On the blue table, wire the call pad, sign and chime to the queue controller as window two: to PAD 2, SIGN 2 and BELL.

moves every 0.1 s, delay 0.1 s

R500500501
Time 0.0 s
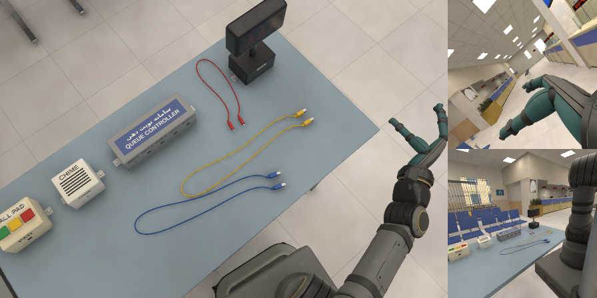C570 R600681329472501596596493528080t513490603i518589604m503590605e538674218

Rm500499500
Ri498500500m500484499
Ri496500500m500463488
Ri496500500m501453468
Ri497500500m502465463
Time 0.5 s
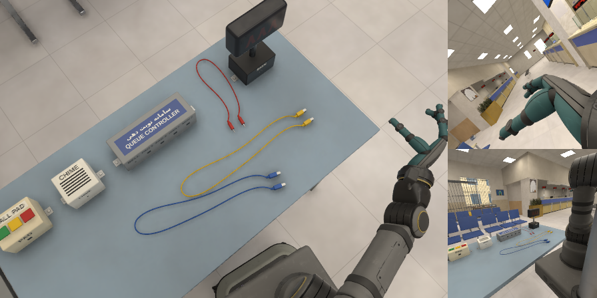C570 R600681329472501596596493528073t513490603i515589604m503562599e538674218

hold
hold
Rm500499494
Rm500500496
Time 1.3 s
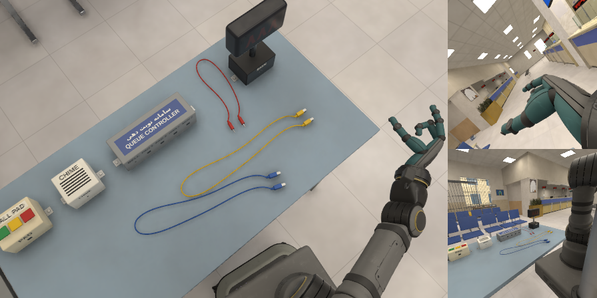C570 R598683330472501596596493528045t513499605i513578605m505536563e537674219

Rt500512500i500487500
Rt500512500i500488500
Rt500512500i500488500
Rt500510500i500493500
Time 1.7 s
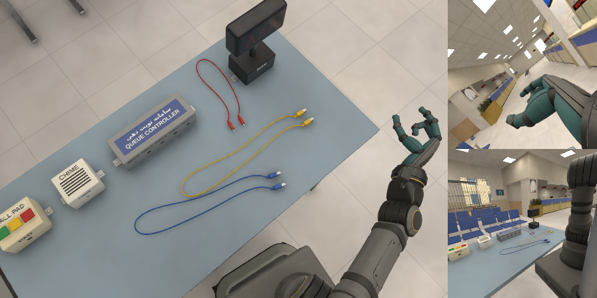C570 R598683330472501596596493528024t513513605i513563605m505536563e537674219

Rt500508500i500495500
Rt500501499i500496499
R500500502t501513497i502483496m500500498
Rt500501500i500499500m500501500
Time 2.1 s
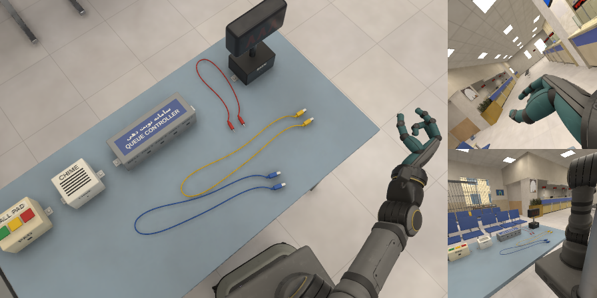C570 R598683330472501596596493528014t513520604i513557605m505536563e537674219

Rt501513497i501490497m500500499
Rt499497501i498507502m500500501
hold
Ri499507502
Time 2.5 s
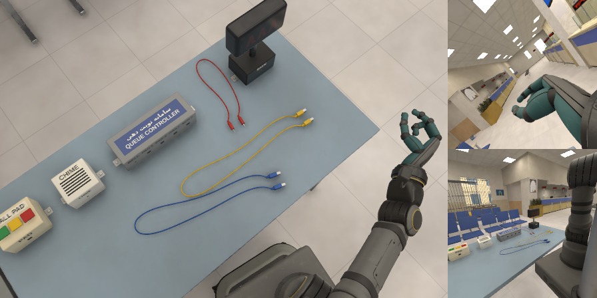C570 R598683330472501596596493528005t513527603i513552604m505536562e537674219

hold
R498500504499499498500
R495501510497497494500
R489503519494493489500
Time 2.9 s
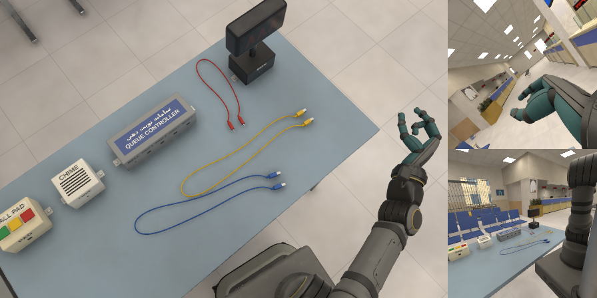C570 R598683331471502596595492529011t512522604i513556605m505537563e537674219

R483507529491489483500
R476510538489485476500e522491519
R469516545488481470500e527490525
R462521550487476464500e530491532
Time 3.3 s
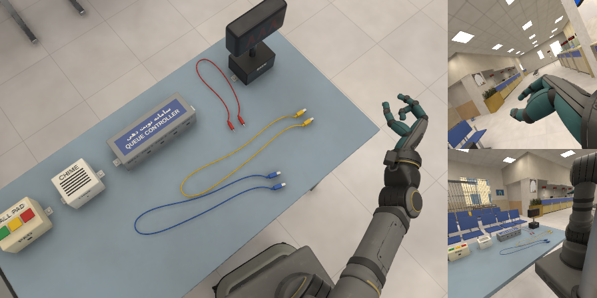C570 R591686341461520590586475544012t512522604i513556605m505537563e541672224

R455529553488472459500e531493540
R448537555490467455500
R441546554493463453500
R436554550496459451500
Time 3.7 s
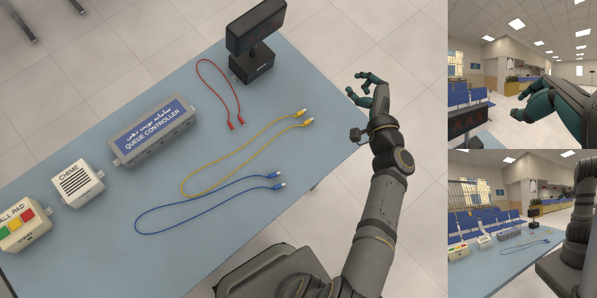C570 R574698359452555568544448573012t512522604i513556605m505537563e552669237

R433561544500455451500
R431568538504452452500
R432573531508450455500
R432577523511449458500
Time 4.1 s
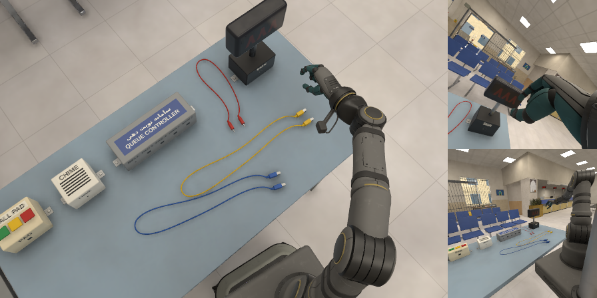C570 R550721374463582544465444575012t512522604i513556605m505537563e562673259

R436578515514449462500
R440578508515450467500
R446576503516452472500
R452573498515455476500
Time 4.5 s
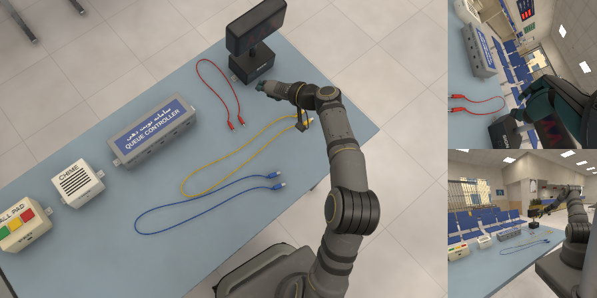C570 R527750379477589540409466524012t512522604i513556605m505537563e563686281

R458567494514458481500
R465560491513463484500
R471552490511468488500
R477542490509474491500
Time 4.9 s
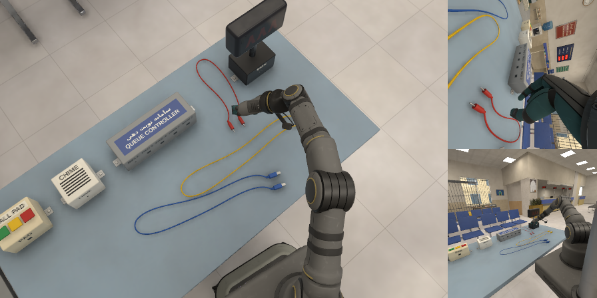C570 R511776376475586544406491466012t512522604i513556605m505537563e557705296

R484532492507480493500
R490521494505487496500
R495511497502493498500
R498504499
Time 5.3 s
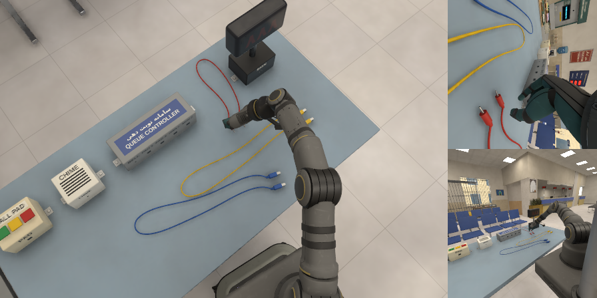C570 R507786374472585545415500447012t512522604i513556605m505537563e554711299

hold
R500500500
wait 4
R500499499
hold
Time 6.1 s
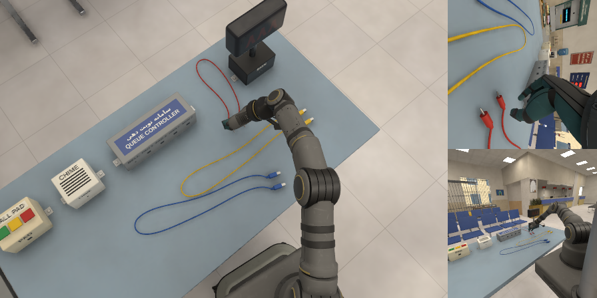C570 R506786374472585545415500447012t512522604i513556605m505537563e553712299

hold
hold
R500508501500502500500
R499516502500504500500
R498522502500504500500
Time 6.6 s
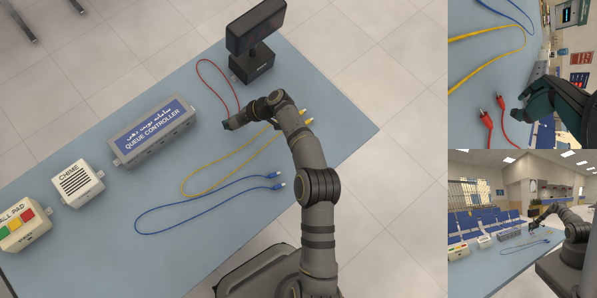C570 R506786374472585545415500448012t512522604i513556605m505537563e554712299

R498522502500504500500
R499518501
R500514500
hold
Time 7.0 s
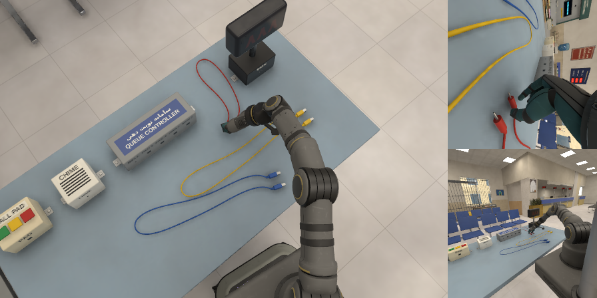C570 R506794374474585546412499452012t512522604i513556605m505537563e553715301

R501504500
hold
R500503500500500499500t501502500i500497500
Rt501504500i501495500
hold
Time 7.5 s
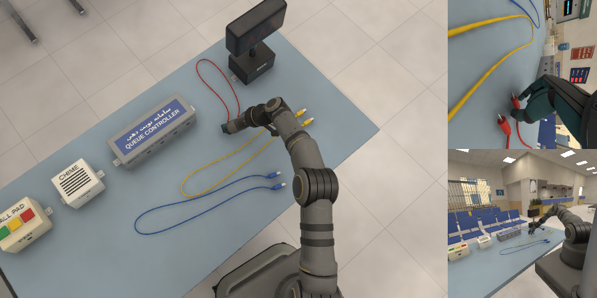C570 R506795374474585546412499452011t512522604i512556605m505537563e554716301

R501504501t501504500i501494500
Rt501503501i501493500
Rt500503500i501493499
Rt500504500i501491499
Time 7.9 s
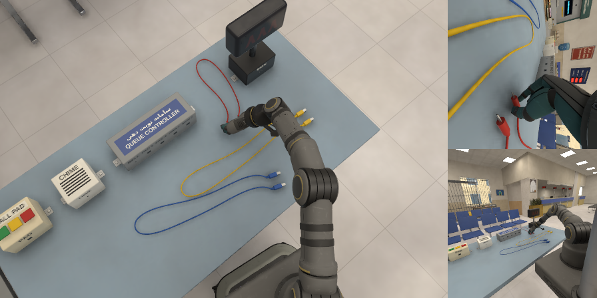C570 R506795374474585547412499452006t513527604i512554606m505537563e554716301

Rt500505500i501490499
Rt500505500
Rt500501499i501493498
Rt501505498i502489496m500500499
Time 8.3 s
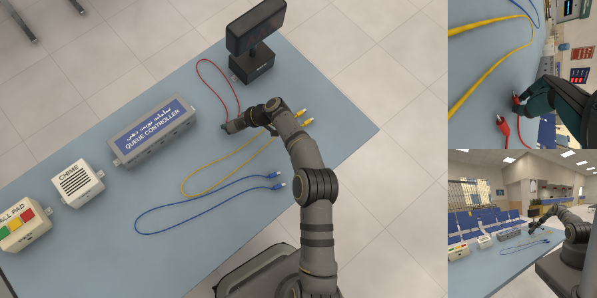C570 R506795374474585547412499452001t512530605i513551607m505537563e554716301

Rt502509496i503485494m500500497
R502504501t502511496i503484494
R502502501m500500497
R502499500t501510497m500500497
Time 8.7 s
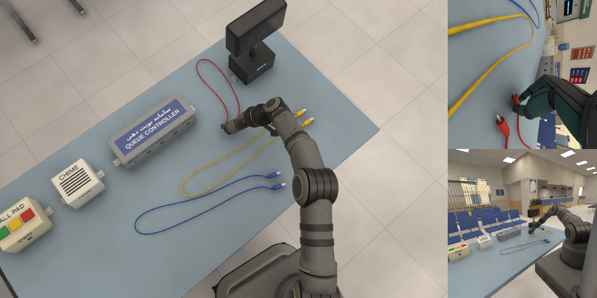C570 R505795374474585547412499452000t513531604i513550606m505537560e554716301

R502494499
R502489498m500500497
R502484498t500507498i501490497
R501484498t500505499i500493498m500500497
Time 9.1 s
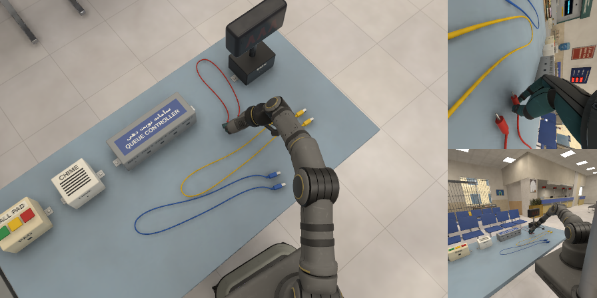C570 R506794374475585546412500452000t513530604i514549606m505537557e554714300

R501489499t501506498
Ri501493498m500501500
Rm500500501
hold
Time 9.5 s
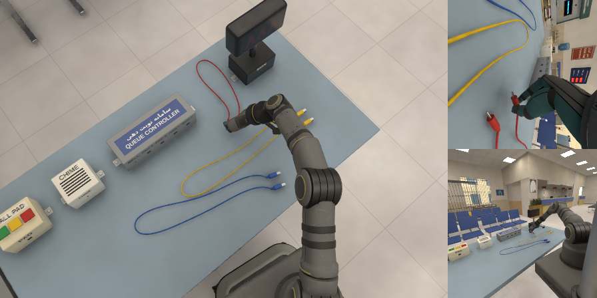C570 R507789373475585546412500452001t513529605i513549606m505537555e554711299

hold
R494499492500508500500
R489499484500517500500
R483498475500526500500
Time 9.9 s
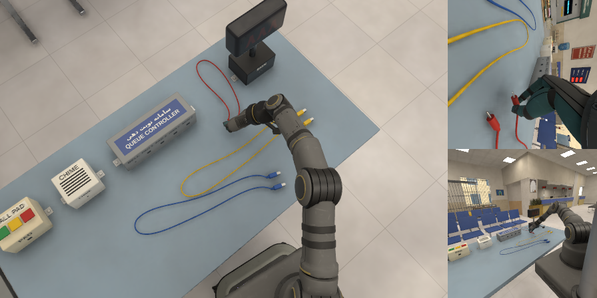C570 R506789373476585547411500454001t513529604i513549606m505537556e554710299

R482499472499530500500t500508498i501492498
R480500471499531500500t500509497i501491497e511474482
R480502472499531500500t501510497i502490497m500500499e526491491
R477503473498531499500t501511497i502488496m500501498e544515503
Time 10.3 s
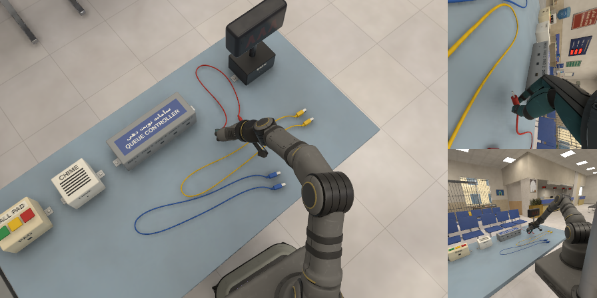C570 R499789363495585552400499492001t513529604i513549606m505537556e559697291

R474501475498533499500t501510497i502490497e538530512
R468496480500536500500t502511496i502489496m500501498e513531516
R464495483501538501500t502512496i502487496e482523516
R462498483500539500500e460518515
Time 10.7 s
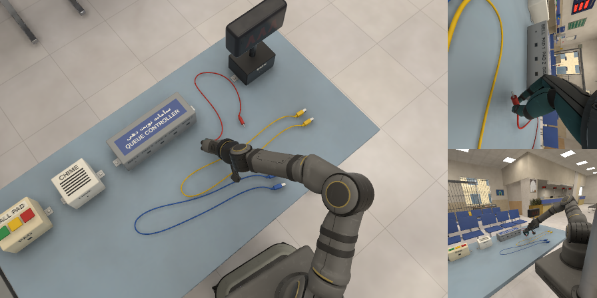C570 R492790354515586549404501528001t513530604i514549606m505538554e567705294

R462500483500538500500t501512496e447516512
R464501483500537500500i502487495e442517508
R467501485500534500500e443518504
R470503487500529500500
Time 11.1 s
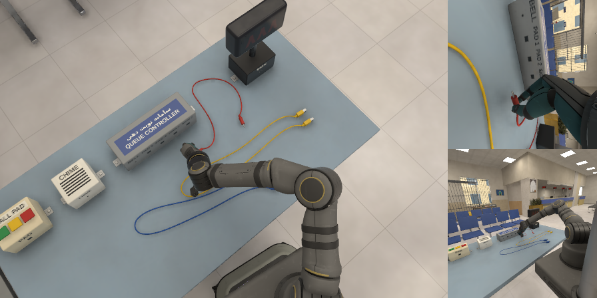C570 R479789348534587536428500569001t513530604i514548606m505538553e552711299

R471505488500522500500
R472507488501514500500t501510497i501489496
R472510489501507500500t501506498i501493497
R475512491i501494498m500499501
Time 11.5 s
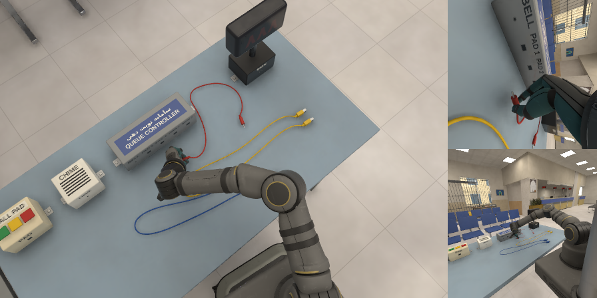C570 R469791342543587524452500588001t513530604i513548606m505538553e534717298

R481513493m500499502
R489510496500500500500
R496505498m500500502
Rt501508498i501493498
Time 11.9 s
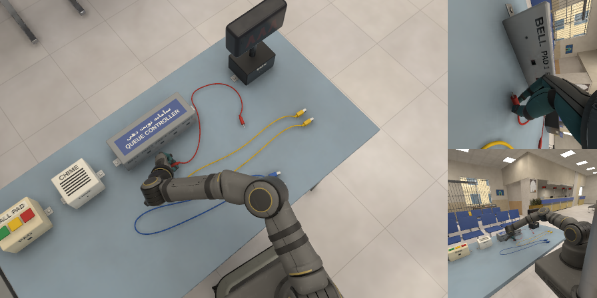C570 R461795340544586524454499589001t513529604i513549606m505537554e526722296

Rt501509497i501491497
Rt502510497i502490497m500500499
Rt502511497i502489497m500500498
Rt501506498i501494498m500500499
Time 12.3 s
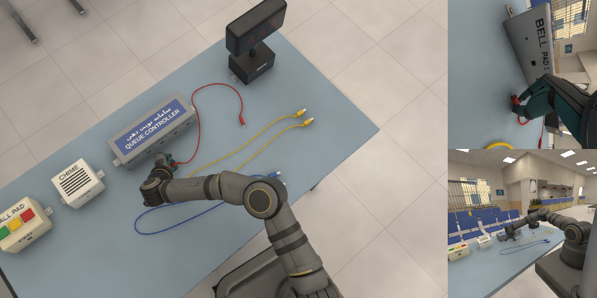C570 R461795340544586524454499589001t513530604i513549606m505537555e526722296

Rt500501500i500499500m500500501
Rt500499500i500501500
R500504500t500498500i500502500
Rt500498500i500503500
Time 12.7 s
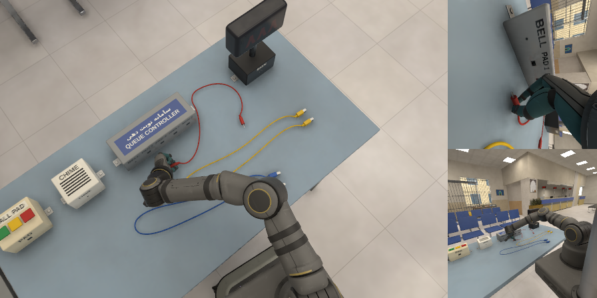C570 R461795339544586524454499589002t513528605i513549606m505537555e526722296

Rt500498500i499504500
R500504500t500493500i499510500m500500502
Rt500492499i499510499m500499503
Rt501492499i500511499m500499503
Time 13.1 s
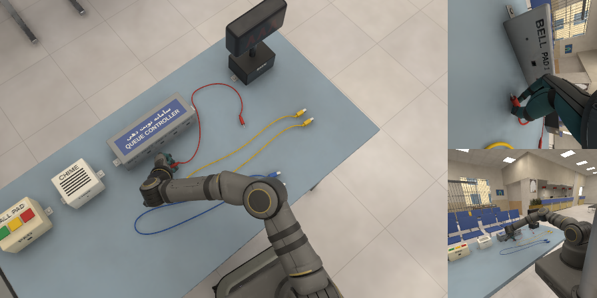C570 R461795339544586524454499589008t512524604i513552605m505537557e526722296

Rt502493500m500500504
R501501501t502498501i500505501m500500504
R501498501t501502501i500500501
R501494501t502507500i501494500m500500499
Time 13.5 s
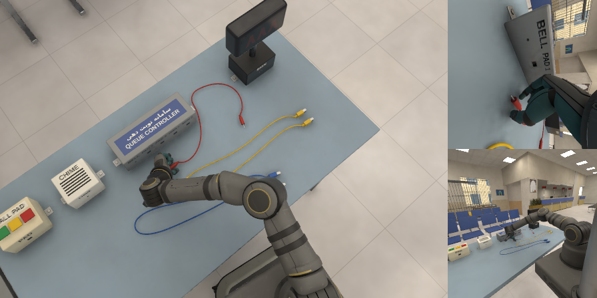C570 R461795339544587524454499589016t511519604i513559604m506537561e526722296

R501488501t502512498i502490498m500500497
R506484503500496500500t501509498i501491498
R516485509500489500500t500497501i499503501m500500502e528485507
R529488515500480500500e545480510
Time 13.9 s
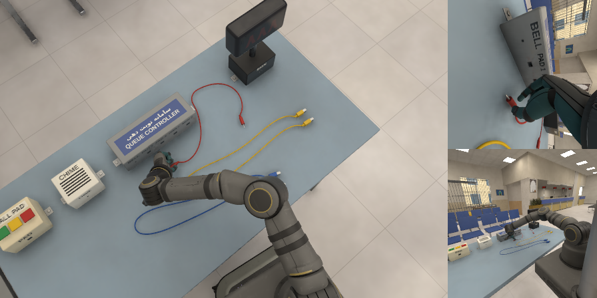C570 R461791340544587524451500587001t513529603i514550603m506537559e530718297

R538488521500473500500m500500502e559477508
R545487523500468499500m500500501e567474502
R550486526500465499500e571475495
R552487528501464499500e569478489
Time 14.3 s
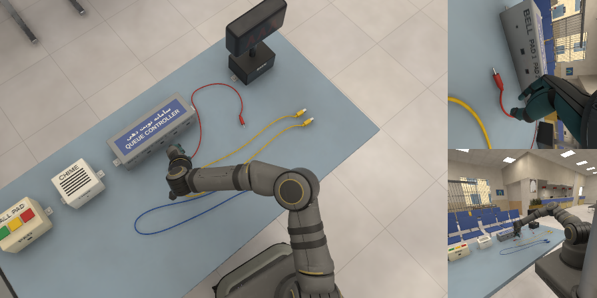C570 R475787348534586538425500566011t513523605i513557605m506536562e552710298

R553490530500463500500
R546494528500466500500e534476482
R534497524500475500500e507475484
R520502519501483501500e472469485
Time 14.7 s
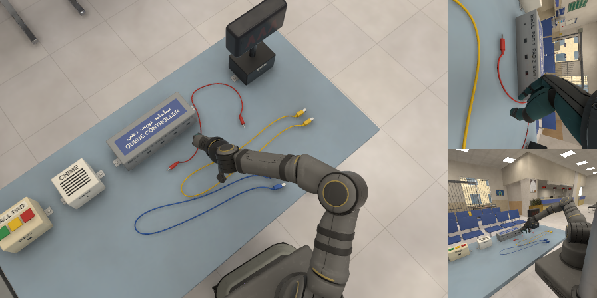C570 R492784358515586549404501528011t513522605i513557605m506536562e567701293

R515499516501488501500e453468484
R515495515501489501500
R516494513500488500500
R518499515500487500500
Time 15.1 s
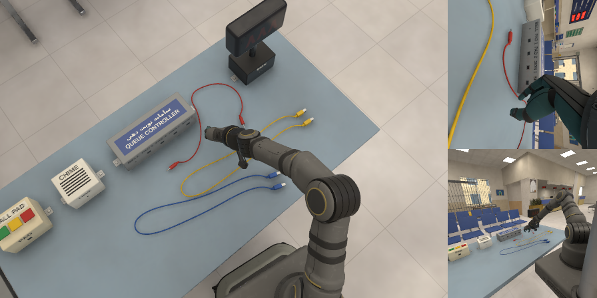C570 R497784364507585552401500513011t513522605i513557605m506536562e555693289

R524502523500480500500
R532505529500475500500
R534508529500473499500
R531511524500477500500
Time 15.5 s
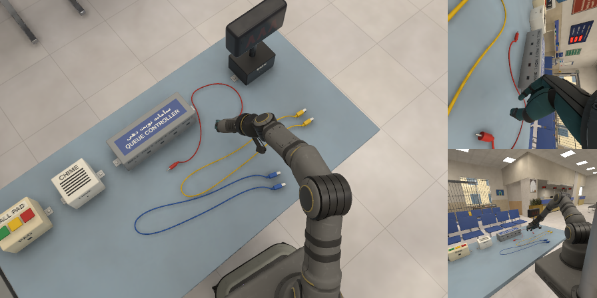C570 R504784371495585553400500490011t513522605i513557605m506536562e554697292

R525514518500485500500
R520514514
R512509509
hold
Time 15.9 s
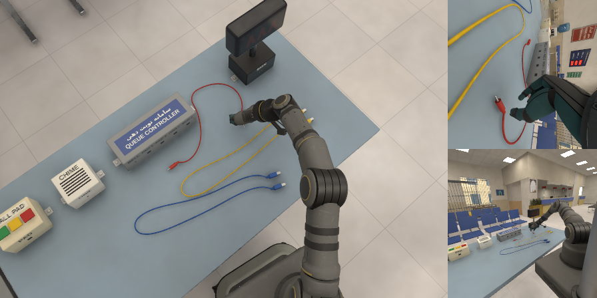C570 R515789379484585550405500469011t513522605i513557605m506536562e557711299

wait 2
R499500500
hold
R499500500
R499500500
hold
